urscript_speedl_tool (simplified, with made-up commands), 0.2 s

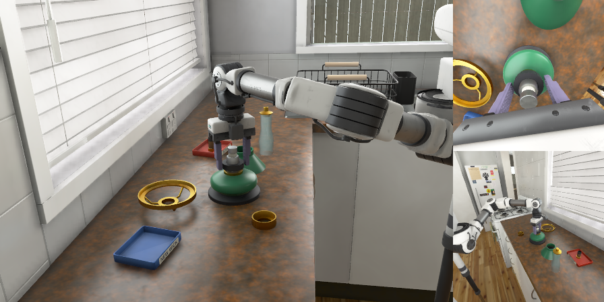R -1 424 1023, 0 100 0, 94 0 33, 63. Base. Camera 513, -1 36 93, 100 4 0

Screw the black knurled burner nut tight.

speedl(in_tool([0.000, 0.000, 0.000, 0.02, 0.00, 0.00]), a=5)
rq_move(158)
set_base([0.000, 0.000, 0.00])
